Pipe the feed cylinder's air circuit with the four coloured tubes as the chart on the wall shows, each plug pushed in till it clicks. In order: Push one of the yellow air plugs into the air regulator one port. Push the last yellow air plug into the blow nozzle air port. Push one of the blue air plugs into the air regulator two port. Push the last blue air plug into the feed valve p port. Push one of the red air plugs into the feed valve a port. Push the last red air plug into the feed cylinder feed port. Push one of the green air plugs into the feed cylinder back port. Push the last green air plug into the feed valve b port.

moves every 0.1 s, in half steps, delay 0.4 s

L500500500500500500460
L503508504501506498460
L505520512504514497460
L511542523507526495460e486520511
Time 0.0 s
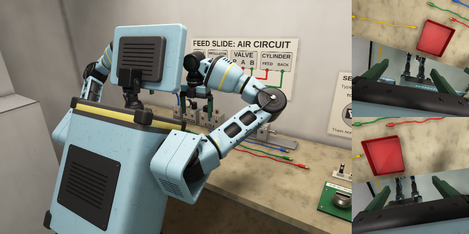C524 R514600475499600500583500444110e572579436 L455583513500600500583500444110e395566545

L516564535512542490461e472530515
L519576541512552486500e473548522
L521580542511556483500e462552521
L523582543512558481500e457556518
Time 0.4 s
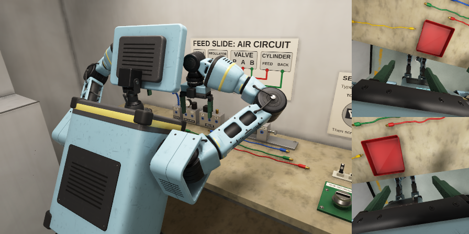C524 R514600475499600500583500444110e572579436 L456586515502600502579500438071e395568546

L524582541510558480500e460566518
L522584540506556480500
L522584540504556479500
L523582539504558479500
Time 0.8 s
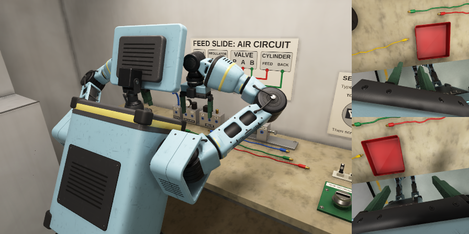C524 R514600475499600500583500444110e572579436 L461603524515599508548499412039e389577550

L522582536501558480500
L520582535497556480500
L520582535495556479500
L517580529496548482500
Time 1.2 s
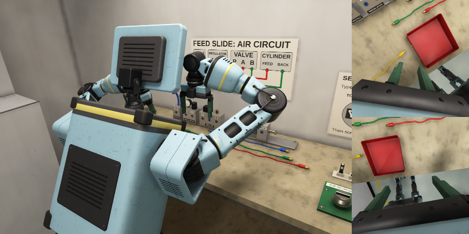C524 R514600475499600500583500444110e572579436 L466622533532595502506500400039e380594553

L512576520497534487500
L506560510499520493500
L501540503499508497500
L499520502
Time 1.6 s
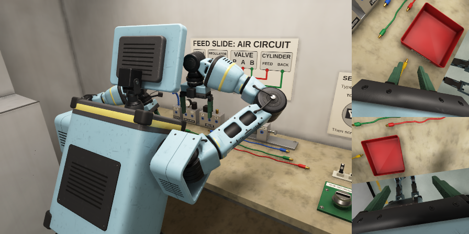C524 R514600475499600500583500444110e572579436 L471640541543589483464499407039e373610553

L500508500
hold
hold
L500500500
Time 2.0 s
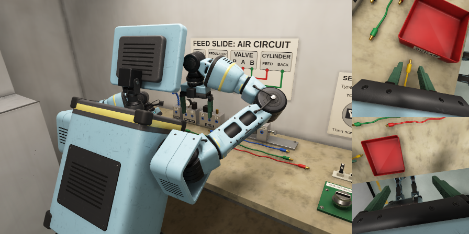C524 R514600475499600500583500444110e572579436 L472652543544587476453500412039e371618552

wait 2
L500516500500502500500
L498532499500504500500
L498538499
L497536501500502500500
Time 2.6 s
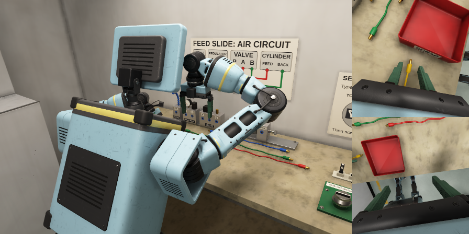C524 R514600475499600500583500444110e572579436 L472653543544587476453500412039e371618552

L497528501
L500518500500502500460
hold
hold
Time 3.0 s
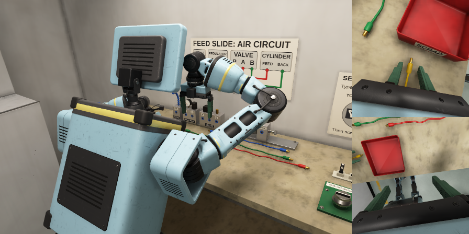C524 R514600475499600500583500444110e572579436 L472659543544587475451500413039e371620552

hold
hold
hold
hold
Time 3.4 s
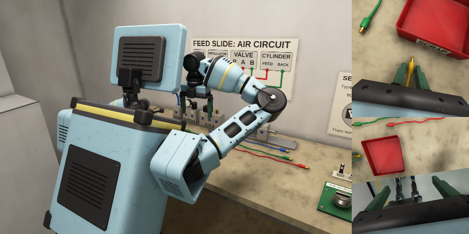C524 R514600475500600500583500444110e572579436 L472662543544587475450500413017e371622551

hold
L500484500500498500500
L504460505500492500500
L516438517500474500500
L528434532500454500500e518466509
L536450548500438500500e524468510
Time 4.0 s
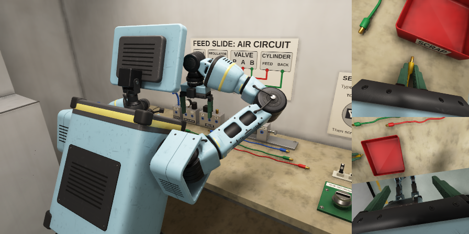C524 R514600475499600500583500444110e572579436 L471662543544587475450500413013e371622551

L543468558500430500500e535478511
L544474558500428500500e546482512
L543474560502426501500e550480512
L542476559502424501500e562480511
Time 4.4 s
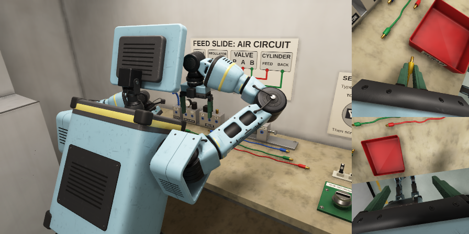C524 R514600475500600500583500444110e572579436 L476649548548587487474500403013e373617552

L542476559500424500500e567480509
L540480558501426498500e573480506
L538486558503432499500e578482501
L536512552500452500500e568496499
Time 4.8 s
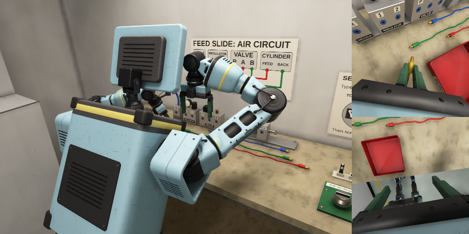C524 R514600475500600500583500444110e572579436 L485643561547587514529500404013e382613555

L534536544500472500500
L524538532
L516522522
L506510510500500500500
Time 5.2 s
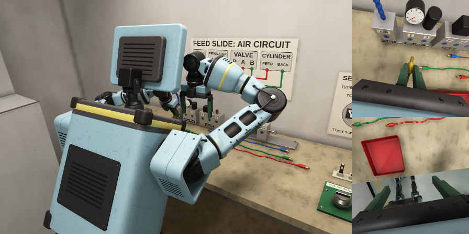C524 R514600475500600500583500444110e572579436 L494640574534587537573500432013e398608556

L503504504
hold
L500500500
hold
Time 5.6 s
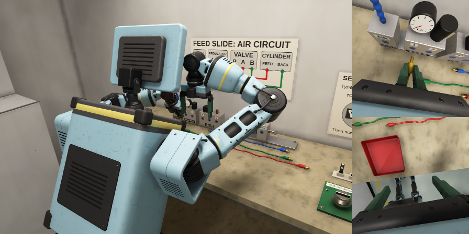C524 R514600475500600500583500444110e572579436 L499646581531587539578500438013e405611556

hold
L503498504
L504496509
L510502516
L511508522
L509508518
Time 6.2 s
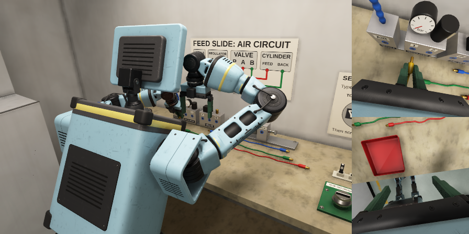C524 R514600475499600500583500444110e572579436 L499646581531587539578500438013e406611556

L507506513
L507504508
L507504508
L508502511
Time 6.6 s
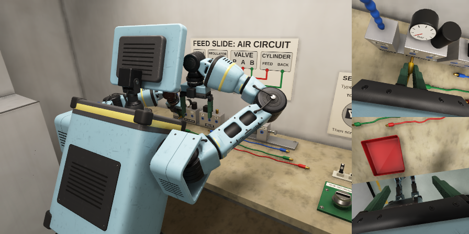C524 R514600475499600500583500444110e572579436 L501647585531587539578500438013e408611556

L511500514
L517500520
L518500522
L515500519
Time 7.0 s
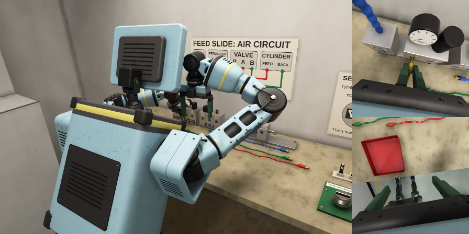C524 R514600475500600500583500444110e572579436 L503648587531587539578500438013e410612555

hold
L505500507
L501500503
L500500500
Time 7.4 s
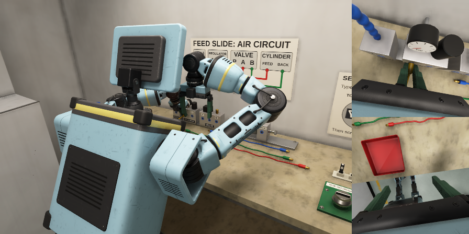C524 R514600475500600500583500444110e572579436 L505648589530587538578500438013e413612555

hold
hold
L500500500500500500517
hold
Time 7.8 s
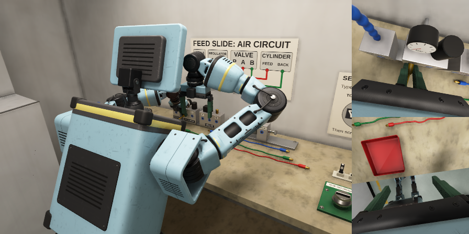C524 R514600475499600500583500444110e572579436 L505648589531587539578500438013e413612555

hold
hold
L498500499
hold
L500500500
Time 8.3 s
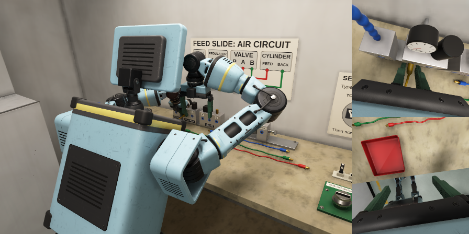C524 R514600475499600500583500444110e572579436 L505648589531587539578500438030e412612555

hold
hold
L497486496
L493470492e490480502
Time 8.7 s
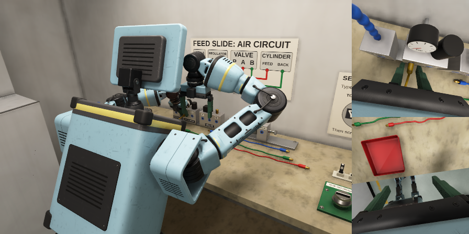C524 R514600475499600500583500444110e572579436 L505648589531587539578500438030e412612555

L486450484e487472503
L482436478e487468503
L481436475e486468502
L482448478e488474501
L488464485
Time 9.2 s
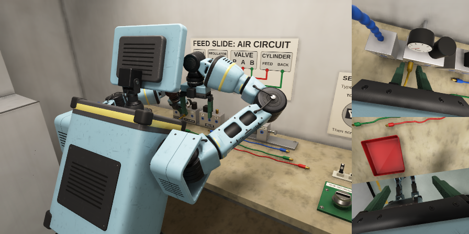C524 R514600475499600500583500444110e572579436 L503643588531587539578500438030e412610555

L491482491
L496492495
hold
hold
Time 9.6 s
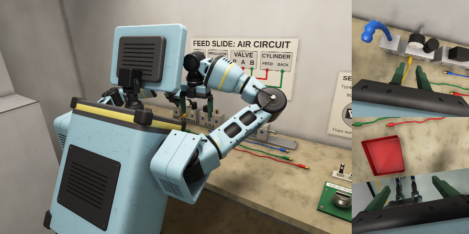C524 R514600475499600500583500444110e572579436 L500630583531586539578500438030e408604555

hold
B499497499
B498493498
B496488498
B495482497
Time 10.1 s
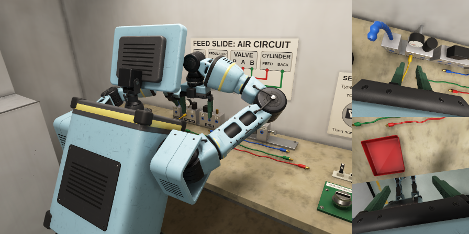C524 R514600475499600500583500444110e572579436 L499629582531587539578500438030e407602555

B493477495
B492474494
B491471494
B490468493
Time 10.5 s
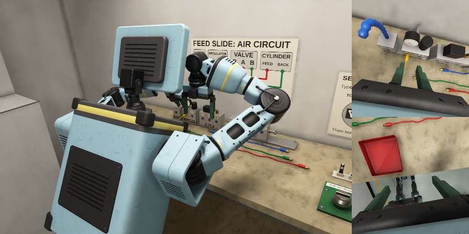C524 R517600472500600500582500443110e574579433 L502629579531587539578500437030e410602553

B490466492
B489465492
B489464492
B489465492
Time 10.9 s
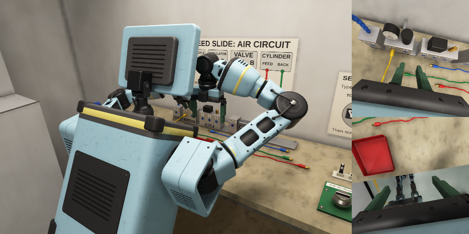C524 R526600461500600500581500442110e582579422 L513629568532587538577500436030e420602545

B490466493
B490467493
B491469493
B491473494
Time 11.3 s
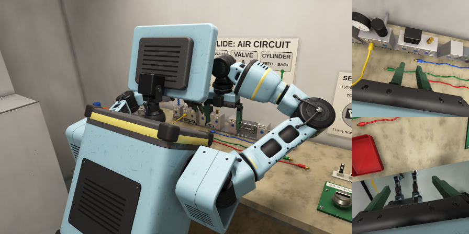C524 R537600445499600500580500440110e592579405 L527629553533587538575500434030e433602532

B493477495
B494481496
B496485497
B497490498
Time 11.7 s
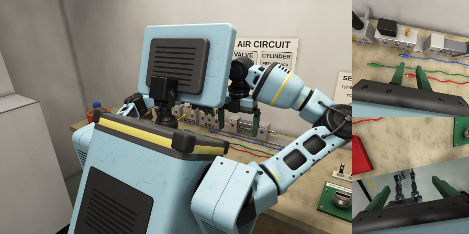C524 R547600432499600500579500438110e601579390 L539629539533587537574500432030e445602521

L499500502
hold
hold
hold
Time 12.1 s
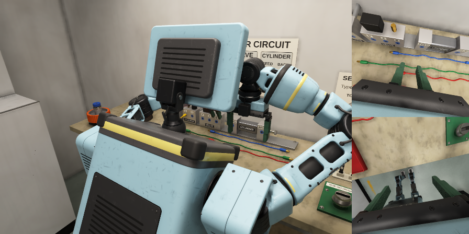C524 R552600424499600500578500437110e606579381 L546629532534587537573500432030e452602513

hold
hold
hold
L487502507500492500510
